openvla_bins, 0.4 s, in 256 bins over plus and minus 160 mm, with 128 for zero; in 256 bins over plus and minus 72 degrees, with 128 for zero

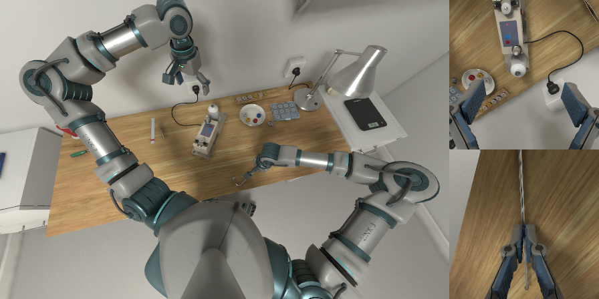R 161 93 732, -1 36 93, -67 -70 26, 3. L -112 -222 541, 0 36 93, -89 -42 16, 96. Base. Camera 1502, 0 -36 -93

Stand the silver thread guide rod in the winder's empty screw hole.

121 94 90 126 115 144 0 128 128 128 128 128 128 255 128 128 128
